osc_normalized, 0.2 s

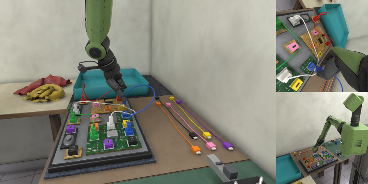R 328 -495 111, -3 -53 -85, 87 41 -29, 7, tips 18 31 124, 15 61 126, 7 45 63, -10 43 56. Base. Camera -295 -717 359, 92 24 -32, 25 -97 -1

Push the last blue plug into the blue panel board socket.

[-0.001, -0.008, -0.031, 0.103, 0.003, 0.024, 1.00, 0.000, 0.000, 0.000, 0.000, 0.000, 0.000, 0.000, 0.000, 0.000, 0.000, 0.000, 0.000, 0.000, 0.000, 0.000]
